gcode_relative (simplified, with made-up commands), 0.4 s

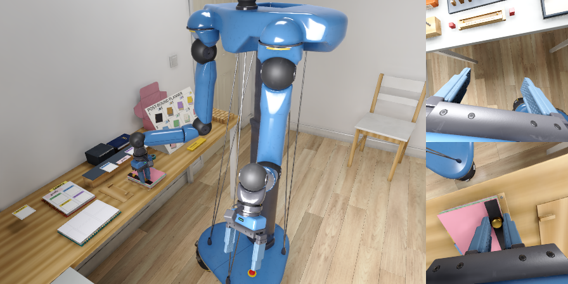R 422 -297 45, 0 0 -100, 96 28 0, 25. L 444 457 245, 39 25 -89, 10 -97 -23, 94. Base. Camera 793 841 919, -49 -70 -51, -81 59 -4

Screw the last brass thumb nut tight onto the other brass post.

T1 G91 G1 X0.6 Y0.2 Z-0.5 A0.0 B0.4 C45.4 S24.7
